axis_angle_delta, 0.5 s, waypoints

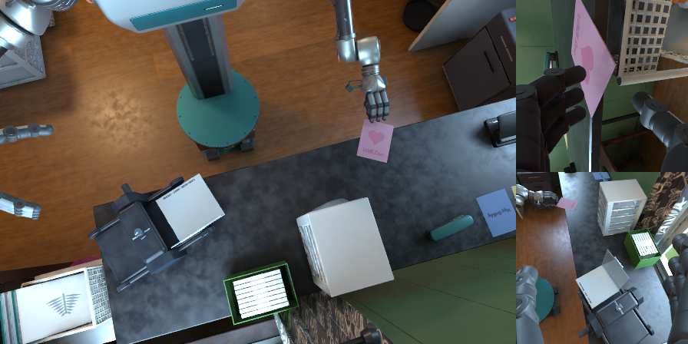R 489 -306 608, 25 80 -55, 97 -21 14, 126, tips 0 -75 145, 23 74 147, 0 74 147, -23 74 147. L 397 548 10, 91 -7 -40, -40 3 -92, 48, tips 0 40 145, 23 -24 147, 0 -26 147, -23 -23 147. Camera 700 34 1185, -18 5 -98, 26 97 0

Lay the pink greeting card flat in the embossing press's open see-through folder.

right position: 0.0 0.0 -0.1
left position: 2.5 -0.7 -0.4; gripper: 2.1; thumb: 0.0 -1.9 0.0; index: 0.0 0.8 -0.1; middle: 0.0 0.8 0.0; ring: 0.0 0.7 -0.1
